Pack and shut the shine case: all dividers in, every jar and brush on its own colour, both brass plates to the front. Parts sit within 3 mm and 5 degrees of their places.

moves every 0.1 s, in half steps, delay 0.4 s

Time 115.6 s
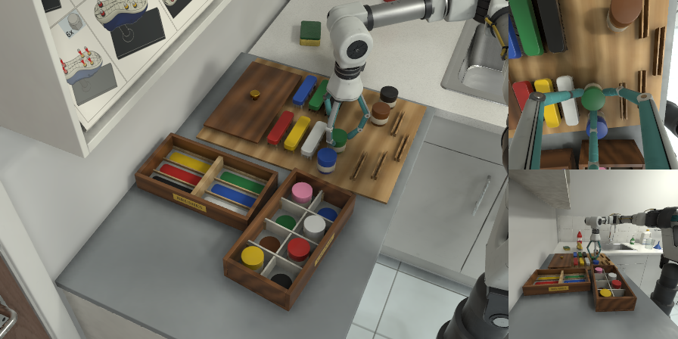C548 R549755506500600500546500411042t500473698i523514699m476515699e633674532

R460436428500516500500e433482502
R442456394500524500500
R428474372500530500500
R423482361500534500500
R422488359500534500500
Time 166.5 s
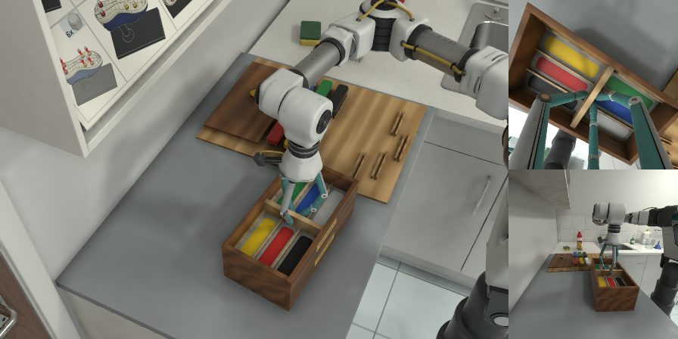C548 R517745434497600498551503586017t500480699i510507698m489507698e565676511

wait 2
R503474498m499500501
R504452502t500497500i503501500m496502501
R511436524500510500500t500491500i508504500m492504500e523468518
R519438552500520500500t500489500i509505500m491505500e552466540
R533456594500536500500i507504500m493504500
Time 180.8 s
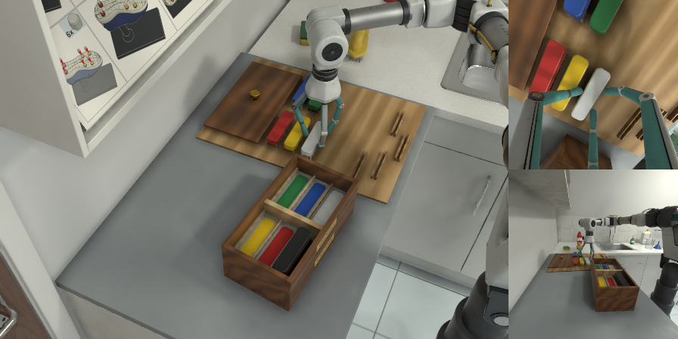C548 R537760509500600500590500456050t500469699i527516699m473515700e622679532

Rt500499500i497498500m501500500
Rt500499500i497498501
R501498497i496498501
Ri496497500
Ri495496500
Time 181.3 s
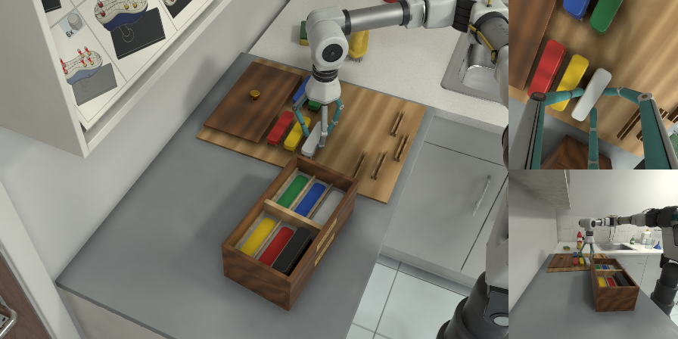C548 R537760509500600500590500456043t500472700i525515699m477514700e622679532

Rt500503499i497497499m503498499
Rt500507499i494495498m508495498
Rt500507498
Rt500507499m505496499
Rm501496499
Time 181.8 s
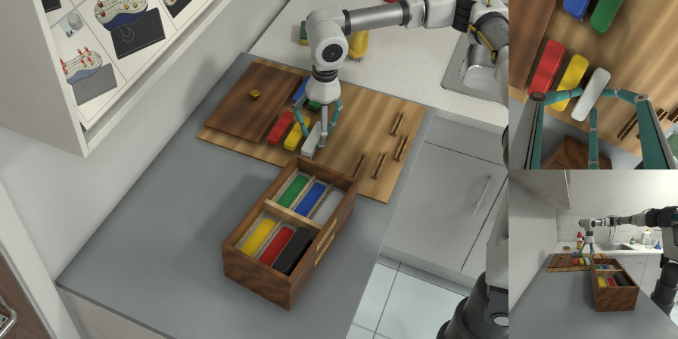C548 R537760509500600500590500456041t500470700i520512700m477514700e622679532

Ri497495498
Ri497494498m500495499
hold
hold
R502484499i499494499
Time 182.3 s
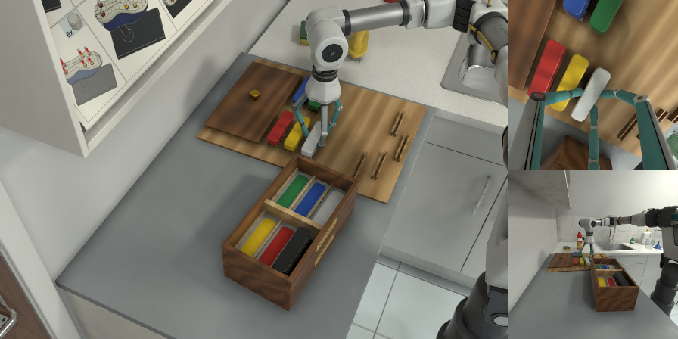C548 R537760509500600500590500456036t500471699i517512699m482513699e622679532

R502470499
R501454497i495496499m504497499
R501442494
R501426480e496480501
R501412463499502496500e487476502
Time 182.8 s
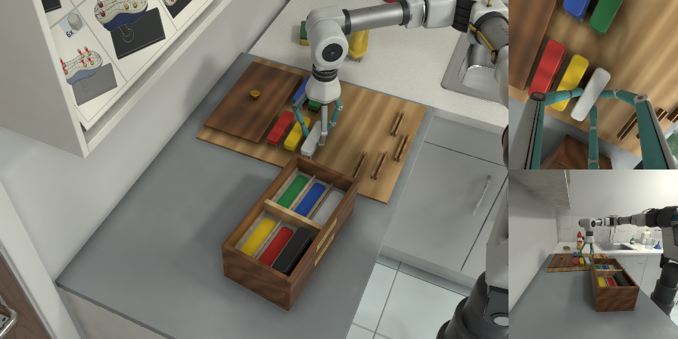C548 R537759509500600500590500456036t500471700i517511699m481512699e622679532

R498402431497504492500i498495498m502496499e463480499
R498400402495504489500
R495406377494506487500
R496418364493506486500
R498442353491506484500i499494499m501495499
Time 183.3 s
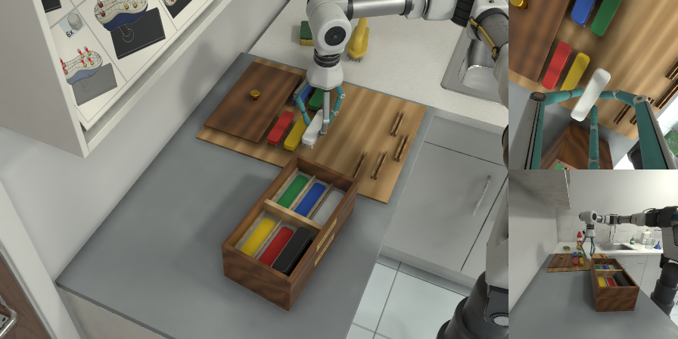C548 R537746506501600499590499455034t500471700i515512699m483512698e622676532

R496464347491508484500
R497484341491508484500i497496499m503497499e395504468
R497494341491508484500
R497498351491508484500
R499500369493506486500
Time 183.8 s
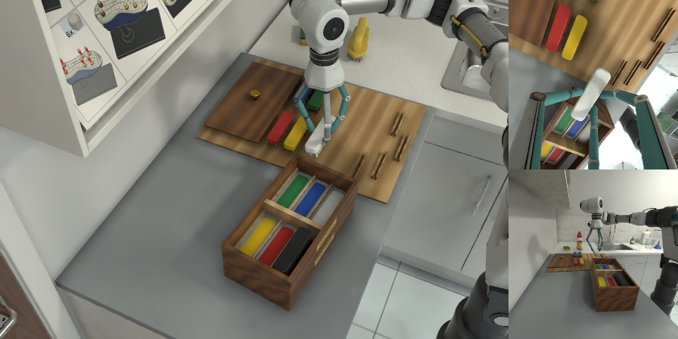C548 R536729480509599494587489452034t500471700i516511698m482512698e605674530

R500502398493506490500
R500502427495504493500
R502500457
R502498479
R502498492497500499500
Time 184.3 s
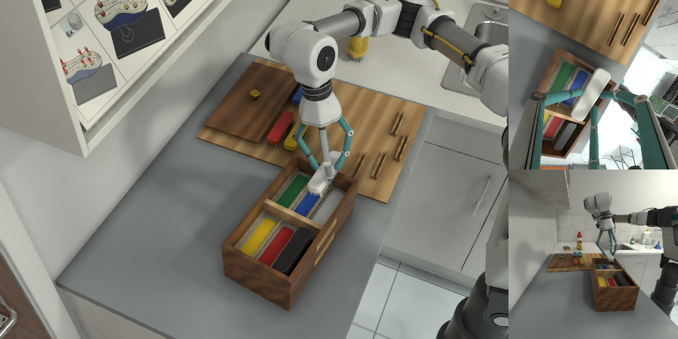C548 R536729450520597489583477448034t500471700i515512698m483512698e582676522

Ri498495499m502496499
hold
hold
R501518494
R501538494
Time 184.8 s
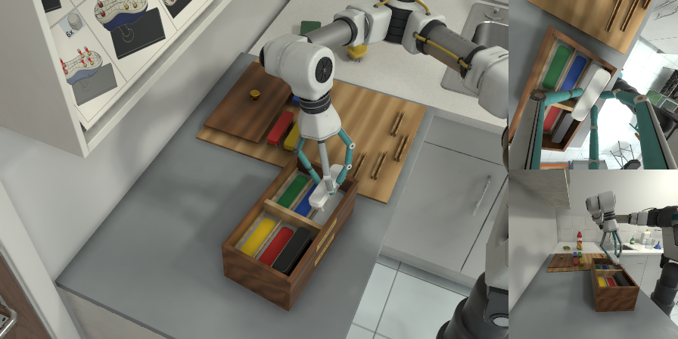C548 R536729443522597486581474448034t500471700i515512698m483512698e576677518

R501558494
R501564497
R501556497
R503540498t500505499i498496500m501497500
R502522496t500502500i499499500m500499500
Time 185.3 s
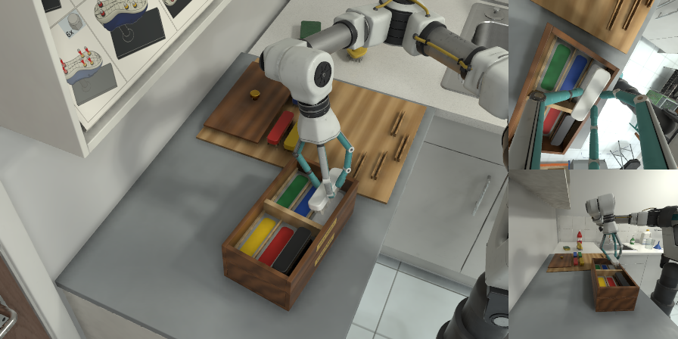C548 R536733443522597486581474448034t500471700i515512698m483512698e576678518

Rt500499500i501500500m499500500
Rt500499500i501501500m499501500
Rt500498500i502501500m498501500
Rt500498500i503501500m497501500
Rt500497500
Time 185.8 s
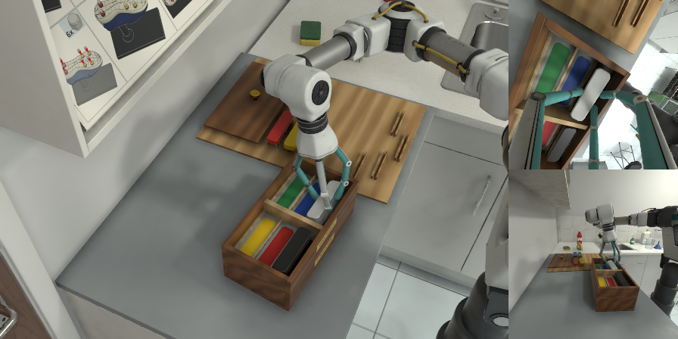C548 R536742442522597486581474448034t500470700i515512699m483512699e578683518

Rt500499500
Rt500502500
hold
hold
hold
R501486497
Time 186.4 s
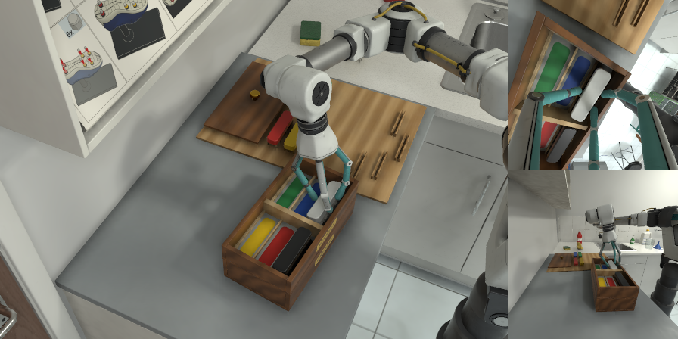C548 R536742442522597486581474448042t500467700i519514699m480514698e578683518

R501474497
R501460497
R502450503i501501500m499501500
R504446527501500502500t500499499i506502500m495502500
R508450560502498503500t500499500i507502501m495502501
R512470606505496507500m495501501
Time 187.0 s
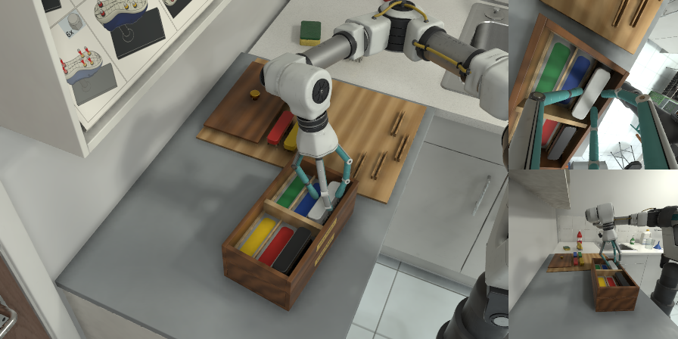C548 R536740442522597486581474448040t500469700i519514699m479514698e577683518

R515492641506496508500i503500500e612480554
R518512663507496510500i502500500
R518524670507494510500
R518532670507494510500
R517536668507494510500
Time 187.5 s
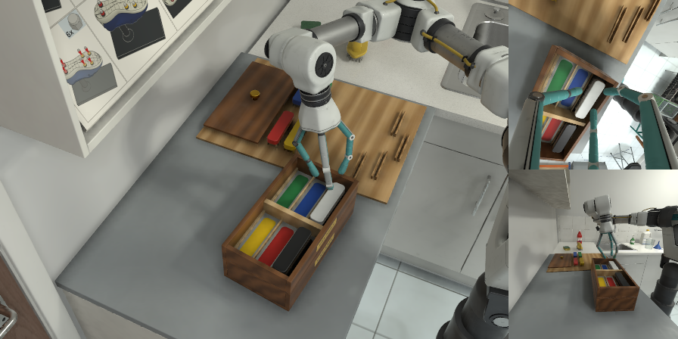C548 R536732454519597487583477449049t500468700i526516700m474516699e583678522

R517538668508494512500
R517540668508494512500
R518540670508494512500
R518540670508494512500
R518540670508494512500
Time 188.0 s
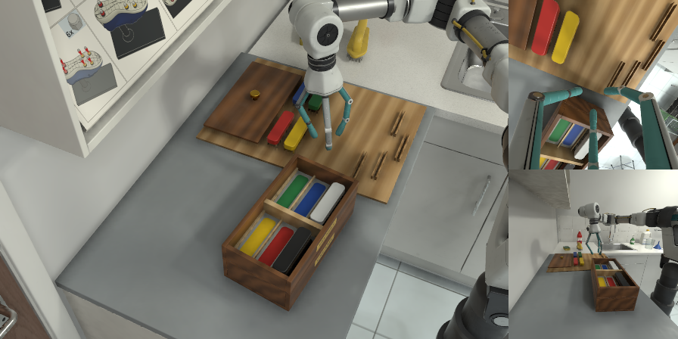C548 R539738489513599491586484451050t500468700i527516699m473516699e608676531

R517538668508494512500
R515536660510494510500
R515532645508496509500
R512526613507496507500e513492501
R510518581e509496499
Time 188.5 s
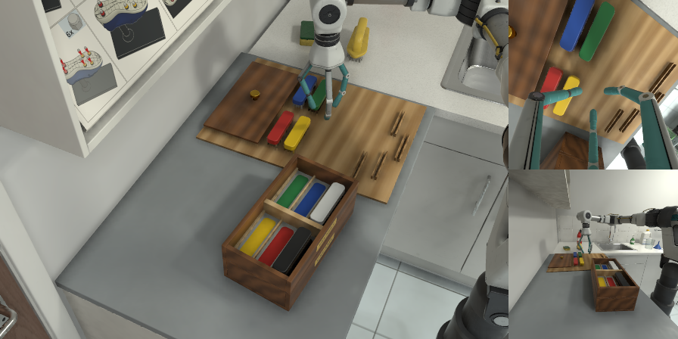C548 R542747525506600496589493454050t500468700i527516699m473516699e626676532

R506508544505498504500
R504502519
hold
hold
hold
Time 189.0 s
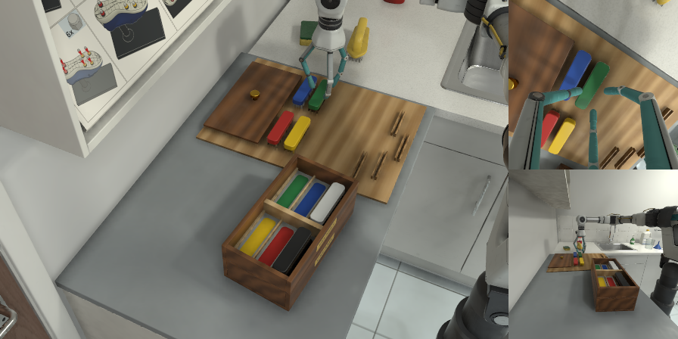C548 R544753551501600499590499457050t500468700i527516699m473516699e631675532

hold
R502510496
R503524498
R503534498
R502532499
R501522497
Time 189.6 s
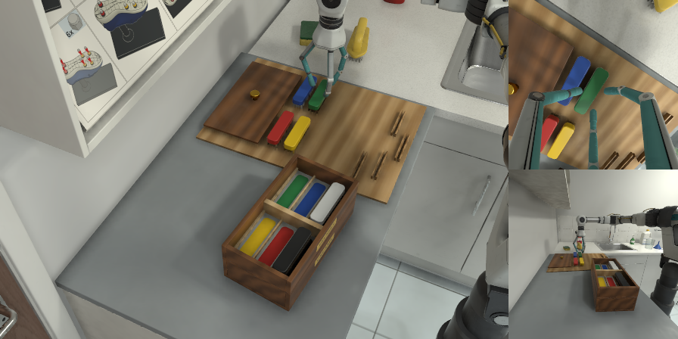C548 R544754553500600501590500457050t500468700i527516699m473516699e631675532

hold
hold
Rt500504500i498499500m502499500
Rt500506500i496498500m504497500
Rt500506500
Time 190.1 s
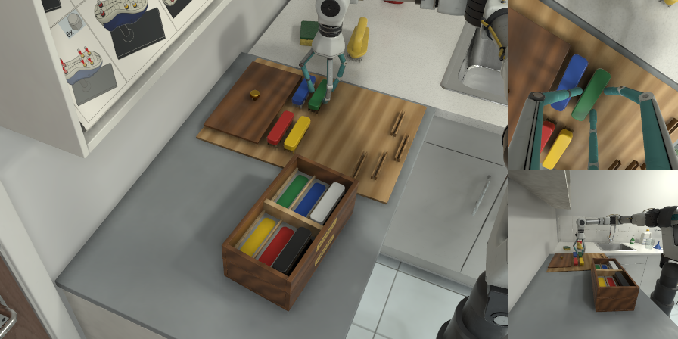C548 R544760553500600501590500457050t500468700i527516699m473516699e631677532

Rt500501499i496497500m504497500
Ri496497500m499500500
Ri496497500m499500500
Rt500501500i496497500
Ri498498499m502498499
Rt500506499i494495498m508495498
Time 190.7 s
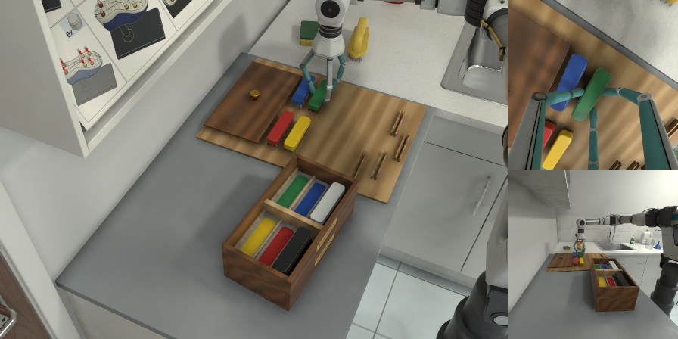C548 R544760553500600501590500457043t500472700i524514700m476514700e631677532

Rt500507498m508495498
Rt500508498
Rt500507499i496495499m501497500
Rt500506499i497494499m501496500
hold
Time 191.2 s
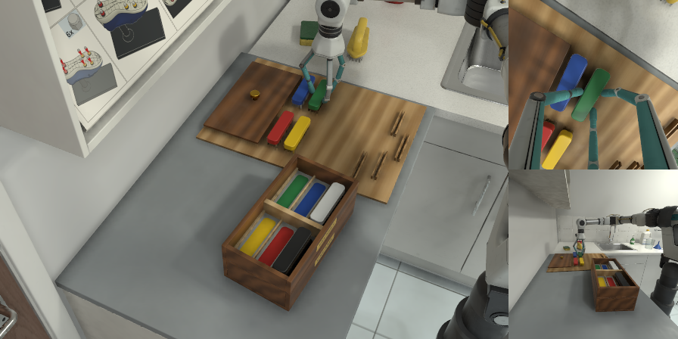C548 R544760553500600501590500457040t500471700i520512699m478513699e631677532

hold
R502484496i498494499m501495499
R502470496
R502452496
R501442494
R497430475501502502500i499494499m500496500
R490424446
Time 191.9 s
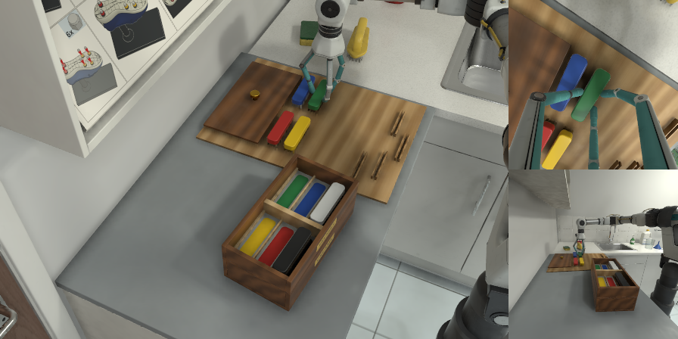C548 R544760553500600501590500457036t500471699i518512699m480512699e631677532

R480428404503502505500
R473438370505504507500
R469446349503504508500
R469452339503506508500
R467452336503506508500e460496501
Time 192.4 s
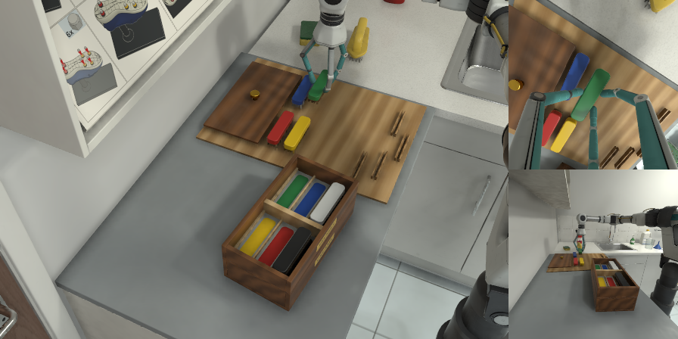C548 R543748550499600501590501456037t500471700i518512699m480512699e632674532

R467452336503506508500e444494500
R465452337503506508500e434494499
R467456336503506508500e419496495
R467464336504506509500
R467472333504506509500
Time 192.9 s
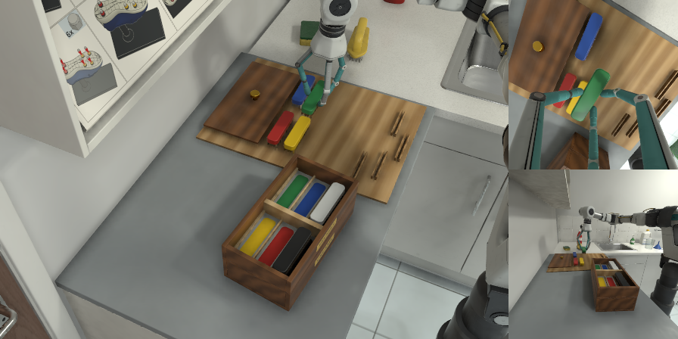C548 R537738521494600504588507454037t500471700i518512699m480512699e628674532

R466484331504506509500
R466494331504504509500
R468500342503504508500e373502457
R471504360503504508500e386500455
R480502390502504506500
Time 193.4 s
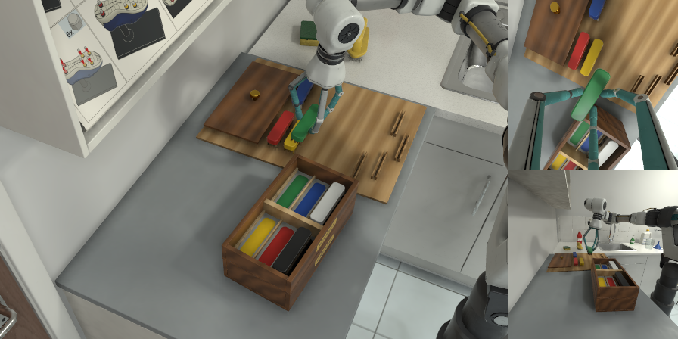C548 R529730488488599508586514450037t500471700i518512699m480512699e609673531

R487502421
R494500453499502503500
hold
hold
hold
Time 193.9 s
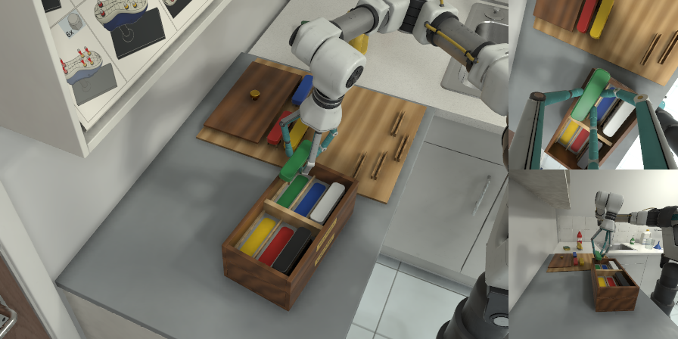C548 R521730458483598512583521448037t500471700i518512699m480512699e582673522

hold
R501518497
R501538497
R501560497
R501566497
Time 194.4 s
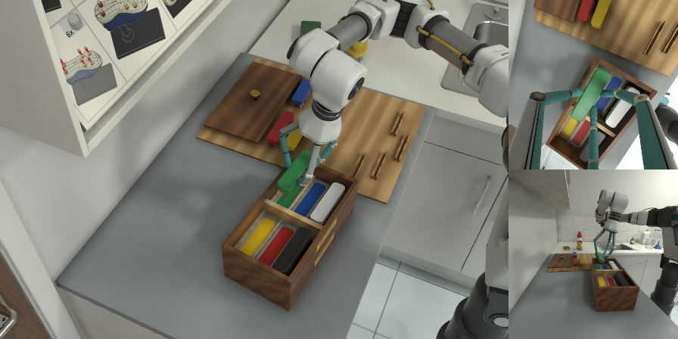C548 R520730453482598512582521447037t500471700i518512699m480512699e577673519

R501556497
R503538498t500505499i499496499m500497499
R503520498t500502500i500499500m500499500
R502508496t500499500i501500500m499500500
R501502497t500499500i501501500m499501500
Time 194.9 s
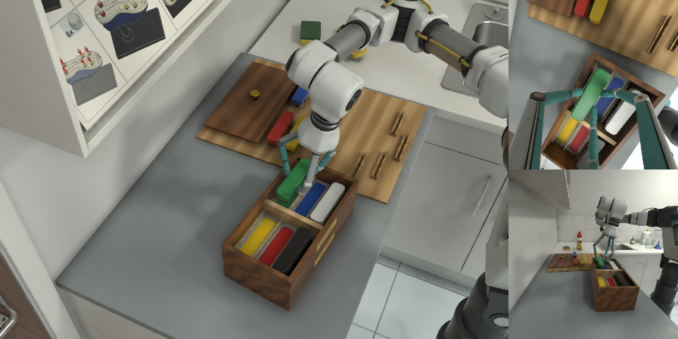C548 R520738453482598512582521447037t500471700i518512699m480512699e578677519

Rt500498500i502501500m498501500
Rt500498500i503501500m497501500
hold
hold
hold
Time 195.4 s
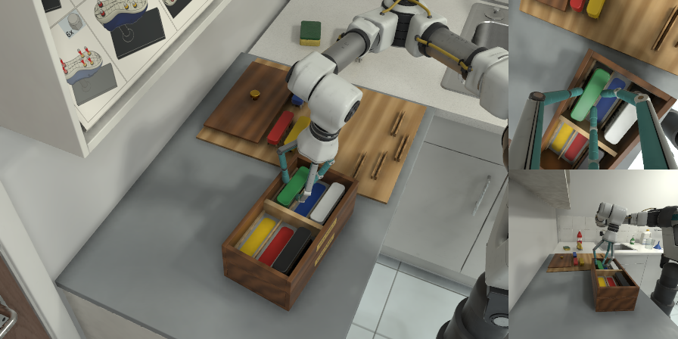C548 R520743453482598511582521447039t500469700i519512699m480513699e579680519

hold
R502486496
R502474496
R502458496
R501450502t500499500i503502500m497502500
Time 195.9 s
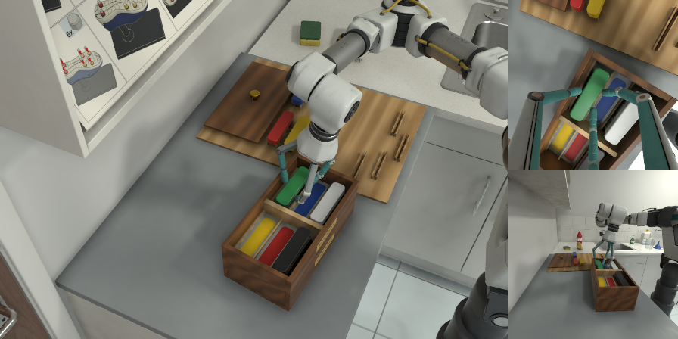C548 R520744453482598511582521447044t500467700i522513699m477514699e579680519

R502446528499500498500t500500499i505502500m496502500
R506448561498498494500t500502500
R511466607496494491500t500502500
R513490642494492487500e621490552
R513512663493492486500
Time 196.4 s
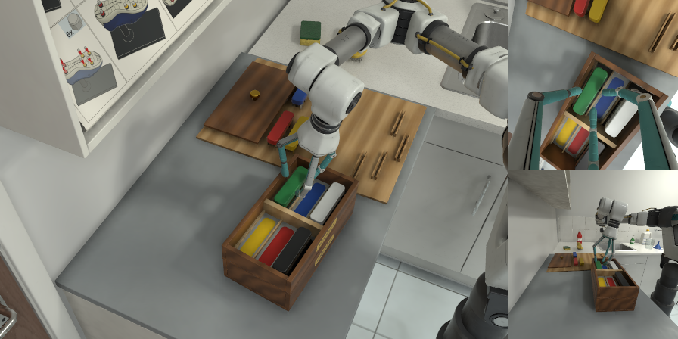C548 R520737453482598511582521447047t500467700i523514699m475515699e578678519

R514528668493492486500
R512550662493490486500
R513570652494490487500
R511582639495492489500
R512580623496494491500
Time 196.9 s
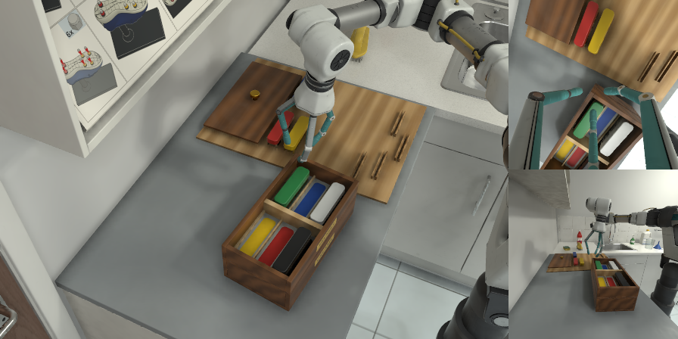C548 R522734478489599507586513450050t500468700i527516699m473516699e595675527

R508564596497494492500
R506544569
R505524538499498498500
R504510517
hold
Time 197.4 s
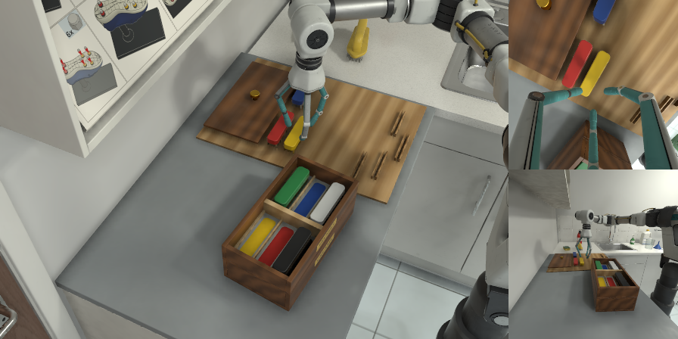C548 R525749507498600501589502455050t500468700i527516699m473516699e611678531

hold
R501498497502500499500
hold
hold
hold
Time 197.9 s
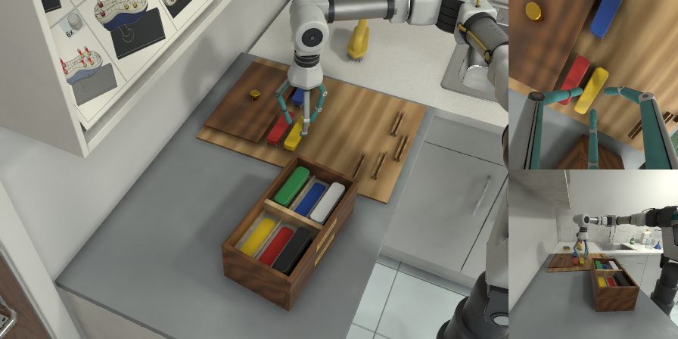C548 R526753514499600500590500456050t500468700i527516699m473516699e614679531

R502510496
R502524496500498500500
R503534498
R502532499
R502522499
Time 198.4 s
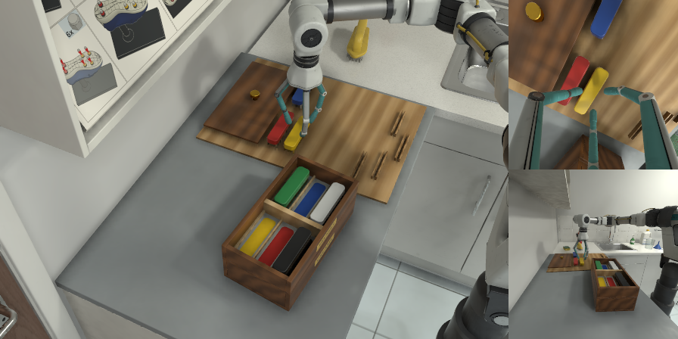C548 R526754514500600500590500456050t500468700i527516699m473516699e613679531

hold
hold
R501498497t500503500i498499500m502499500
Rt500505500i496498500m504498500
Rt500505500
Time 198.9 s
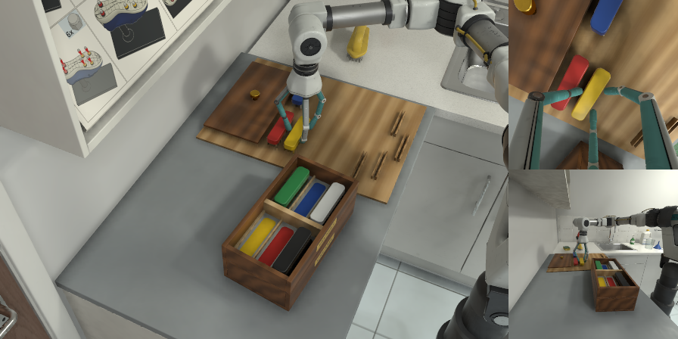C548 R526760514500600500590500457050t500469700i527516699m473516699e613681531

Rt500501500i496497500m504497500
Ri496497500m500499500
Ri496497500m499500500
Rt500503499i499498499m502498499
Rt500508498i494496498m508495498
hold
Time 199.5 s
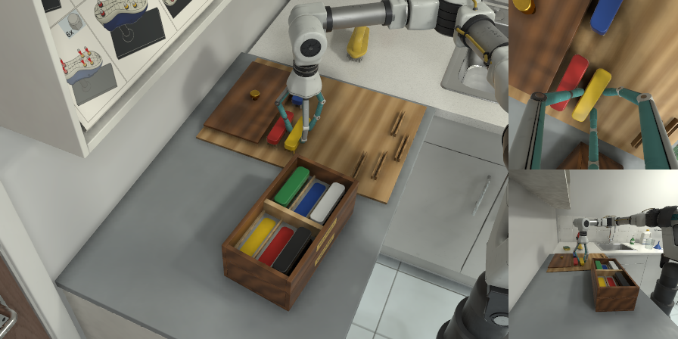C548 R526760514500600500590500457043t500472700i524514700m476514700e613681531

Ri495495499m505496499
Rt500506499i498495499m502495499
Ri499494499m501495499
hold
hold
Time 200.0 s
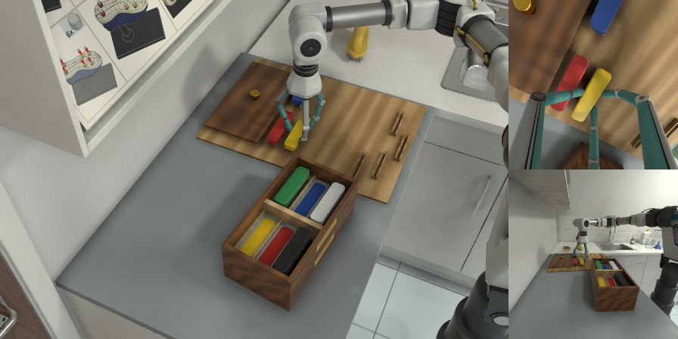C548 R526760514500600500590500457037t500472699i519513699m481513699e613681531

R502484496
R502470496m500495500
R501452497
R501442494
R497428478501502502500i500494499e497474502
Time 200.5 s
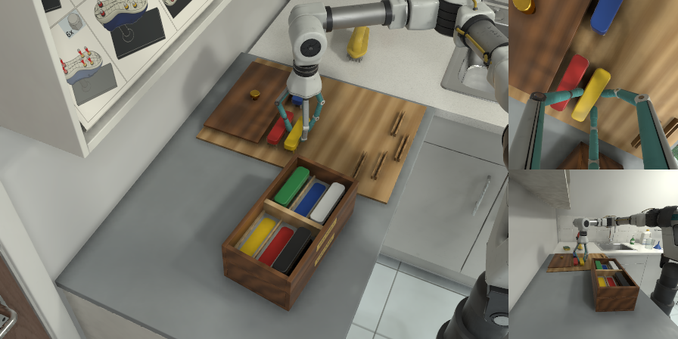C548 R526760514500600500590500457037t500472700i519512699m481513699e613681531

R492418457e488476501
R481414420502502503500e469476497
R473418387503504505500e444484490
R467422365505504507500
R464424357506506508500
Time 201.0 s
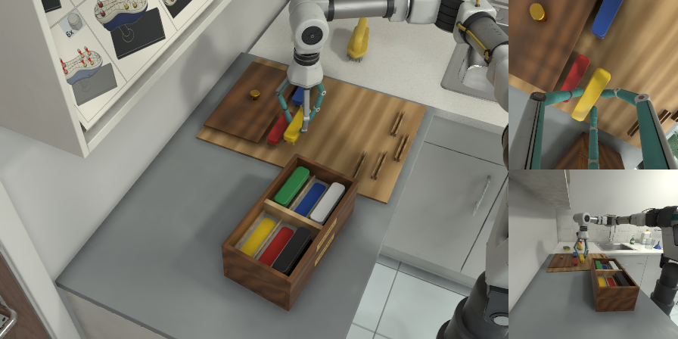C548 R525750513499600500590501456037t500471700i519512699m480512699e613679531

R464436352506506508500
R463448348506506508500
R461468342506506508500
R462482339504504509500e389492448
R462492336504504509500
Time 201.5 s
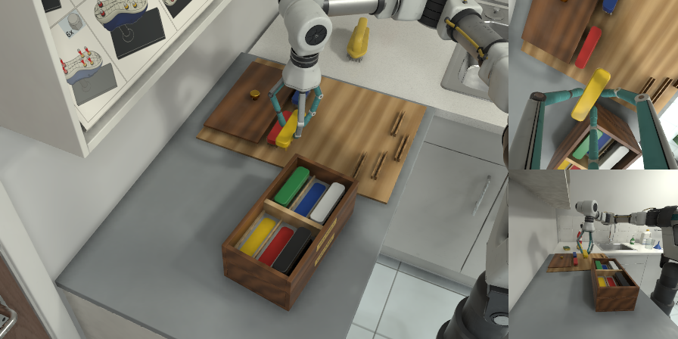C548 R519734490495600504588506454037t500471700i519512699m480512699e601675529

R463496338504506509500
R462500336504506509500
R462502339502506511500
R465504351502504511500
R469504368503504508500
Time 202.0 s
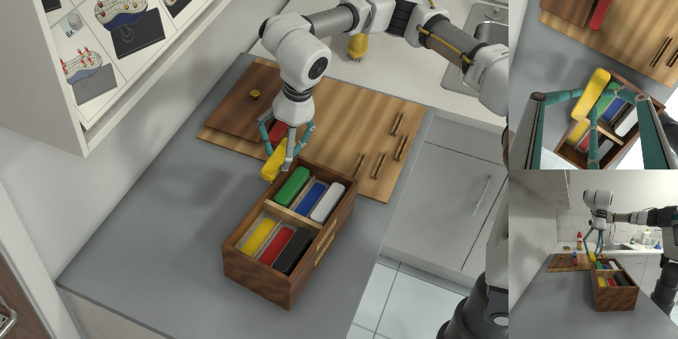C548 R510729458489599508586513451037t500471700i519512699m480512699e577673519

R477502397502504506500e438478428
R485502425501502504500e459468448
R492500457501502504500e481472476
Re493486490
hold
